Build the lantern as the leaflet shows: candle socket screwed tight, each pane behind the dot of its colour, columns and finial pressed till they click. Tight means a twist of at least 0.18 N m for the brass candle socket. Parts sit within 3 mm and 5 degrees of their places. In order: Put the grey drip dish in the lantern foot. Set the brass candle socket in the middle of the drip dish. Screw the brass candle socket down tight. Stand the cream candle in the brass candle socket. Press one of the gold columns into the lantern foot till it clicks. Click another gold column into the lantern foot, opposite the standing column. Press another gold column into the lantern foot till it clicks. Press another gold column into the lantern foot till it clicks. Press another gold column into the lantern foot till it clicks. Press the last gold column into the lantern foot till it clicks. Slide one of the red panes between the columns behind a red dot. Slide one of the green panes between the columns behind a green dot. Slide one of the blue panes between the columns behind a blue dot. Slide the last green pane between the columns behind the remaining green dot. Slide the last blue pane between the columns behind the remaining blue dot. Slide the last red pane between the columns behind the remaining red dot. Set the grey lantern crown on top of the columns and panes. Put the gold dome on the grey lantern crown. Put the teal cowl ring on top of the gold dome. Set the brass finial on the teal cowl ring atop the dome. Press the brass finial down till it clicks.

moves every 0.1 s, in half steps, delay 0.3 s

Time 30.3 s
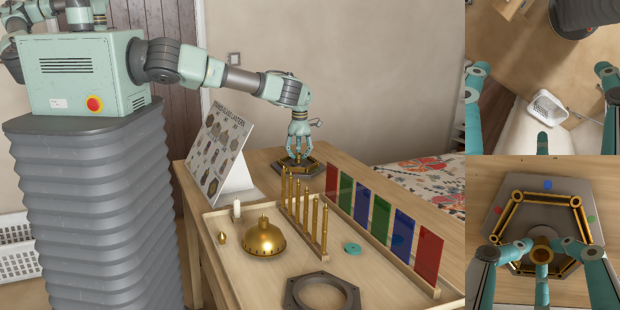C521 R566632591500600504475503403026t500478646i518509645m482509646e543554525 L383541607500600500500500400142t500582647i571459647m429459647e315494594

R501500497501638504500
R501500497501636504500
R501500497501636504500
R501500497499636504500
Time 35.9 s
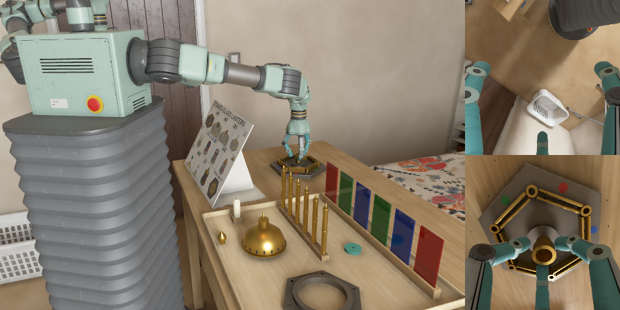C521 R565632592500600499597500477038t500473646i523514646m476513646e543549529 L383541607500600500500500400142t500582647i571459647m429459647e315494594

R497496499500406500500
R496496499500448500500
hold
Rt500503500i497498500m503498500
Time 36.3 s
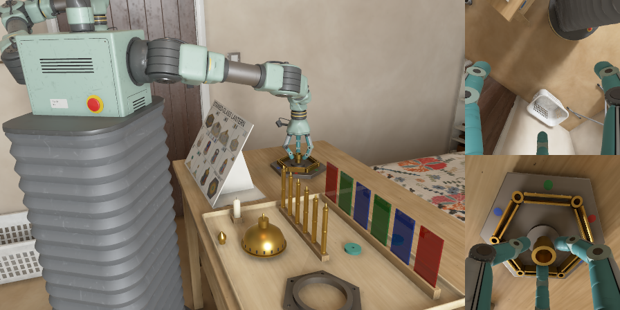C521 R565632592500600500587500549038t500473646i523514646m476513646e543547529 L383541607500600500500500400142t500582647i571459647m429459647e315494594

Rt500509500i496498500m504498500
Rt500504500i496498500m504498500
Rt500504500i496498500m504498500
Rt500503500i496498500m501500500
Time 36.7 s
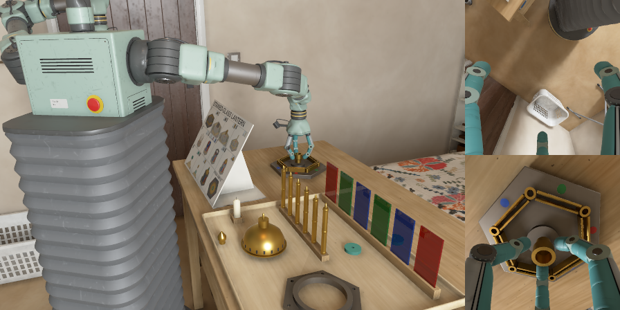C521 R565632592500600500583500556035t500475646i522513646m477513647e544547529 L383541607500600500500500400142t500582647i571459647m429459647e315494594

Rt500501500i498498499m503498499
Rt500506498i492495496m510494496
Rt500508496i489493494m513493494
Ri489494495
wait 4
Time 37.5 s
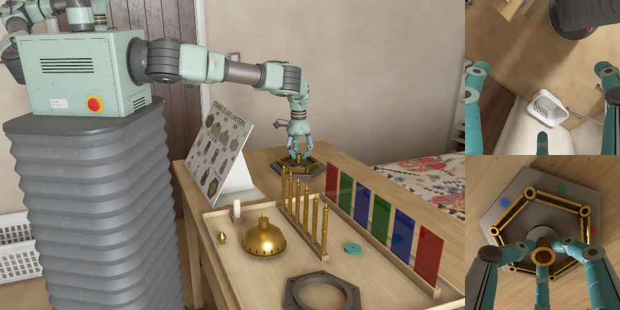C521 R565632592501600500583500555026t500481646i519511646m481511646e543547529 L383541607500600500500500400142t500582647i571459647m429459647e315494594

hold
R495494497
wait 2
Rt500508497i488493494m513492494
Rt500509496i486492493m514491493
Rt500510495i484492492m516491492
R495494497500524500500
R495494497500568500500
R497494499500612500500
R497494499500636500500
R497494497500644500500
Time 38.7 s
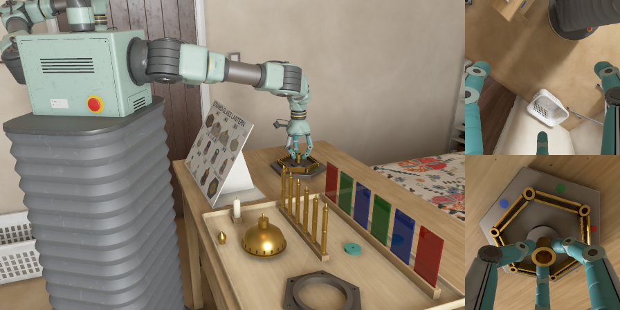C521 R565632592501600500586500550026t500481645i518511646m481512646e544547529 L383541607500600500500500400142t500582647i571459647m429459647e315494594

R497494497500644500500e493518504
R496494495500646500500
R496494495500646500500
R496494495500646500500
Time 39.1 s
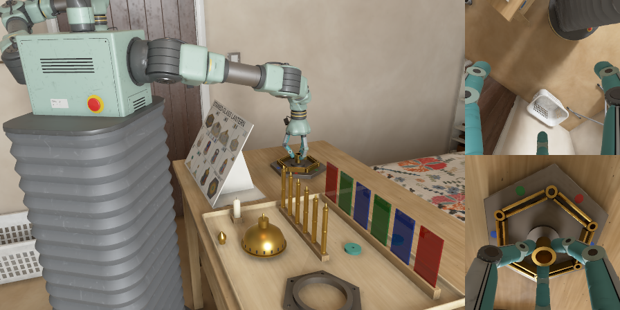C521 R565632592500600499598500478026t500481645i519511646m481512646e543548529 L383541607500600500500500400142t500582647i571459647m429459647e315494594

R494494495500644500500i483494492m514490492
R494494495500644500500
R494494495500644500500
R494494495500646500500t500511495i482495492m513490493
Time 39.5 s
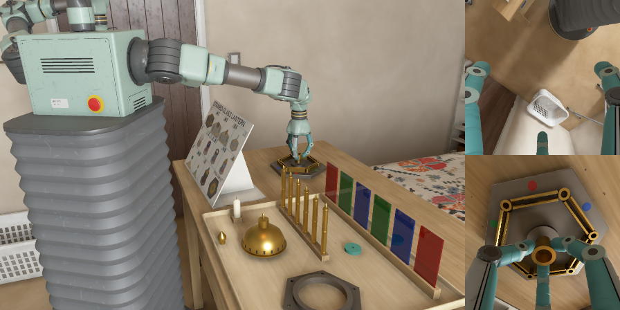C521 R566632592500600500550500413026t500481646i520510646m482511646e543550528 L383541607500600500500500400142t500582647i571459647m429459647e314494594

R494494495500646500500
R492494496500646500500
R492494496500644500500
R492494496500644500500
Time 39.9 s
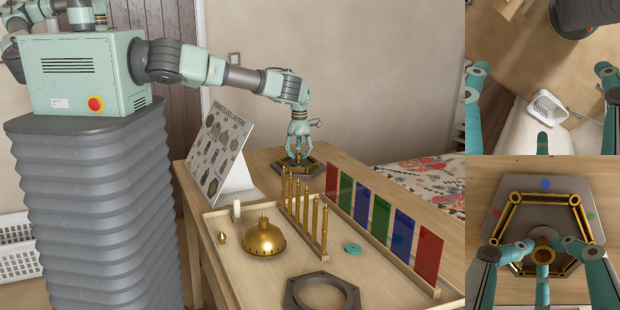C521 R566632592500600500460500408026t500480646i519509646m482510646e543552527 L383541607500600500500500400142t500582647i571459647m429459647e314494594

R492494496500644500500
R492494496501646502500
R493494498501646502500
R493494498501646502500t500513494i485495493m515493492e490522507
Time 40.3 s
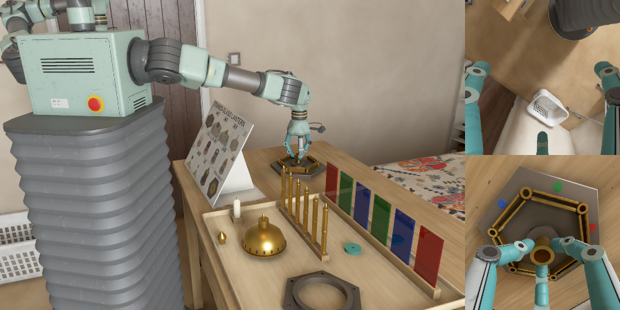C521 R566632592500600500406500467026t500479646i518509646m481509646e542554526 L383541607500600500500500400142t500582647i571459647m429459647e314494594

R493494498500644500500
R493494498500644500500
R493494498500644500500
R494494500500644500500
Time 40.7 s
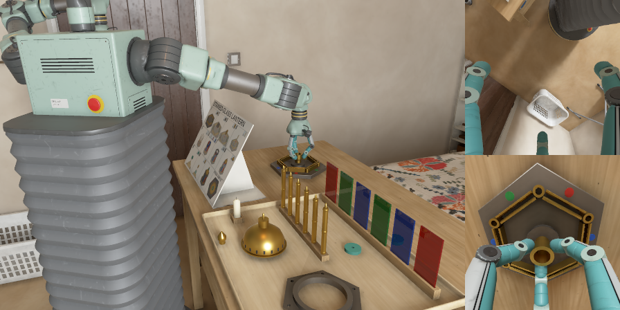C521 R566632592500600501412500548026t500479646i517510646m480509646e542557526 L383541607500600500500500400142t500582647i571459647m429459647e314494594

R494492500500644500500t500512495i487493493m517493492
R494492500500644500500
R494494500500646500500
R495494497500620500500
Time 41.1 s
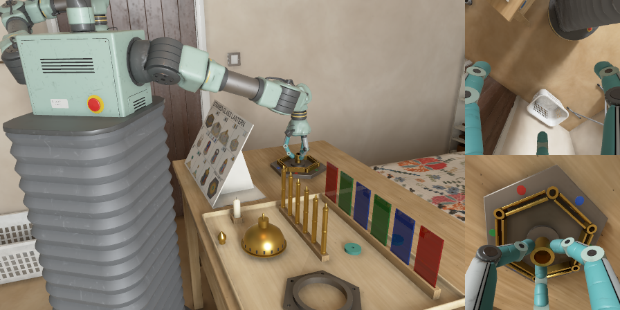C521 R566632592501600500476500597026t500480646i517511646m480509646e540560526 L383541607500600500500500400142t500582647i571459647m429459647e314494594

R495492497500576500500
hold
R496492499502510499500
hold
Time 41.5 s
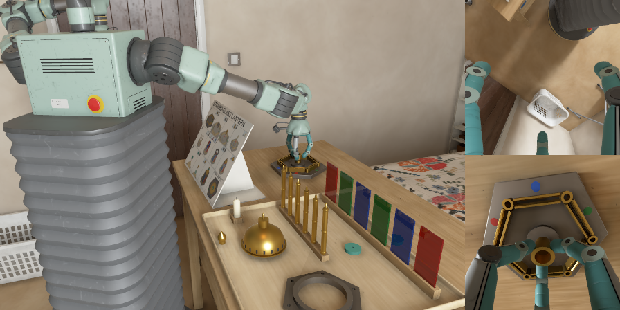C521 R565632592501600499541500591026t500481646i518511646m480511646e539562526 L383541607500600500500500400142t500582647i571459647m429459647e314494594

hold
hold
Rt500508497i489494495m512493494
Rt500503499i496498498m504498498
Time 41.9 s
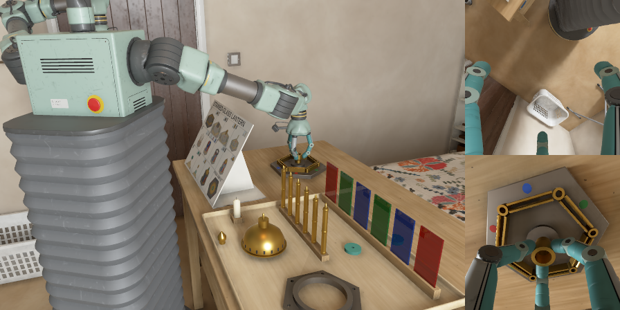C521 R565632592501600500549500587026t500481646i518511646m481511646e539563526 L383541607500600500500500400142t500582647i571459647m429459647e315494594

Rt500499500i501500500m499500500
Rt500498500i502501500m499501500
Rt500497500i503502500m498502500
R497496497t500497500i503502500m498502500
hold
Rt500498500
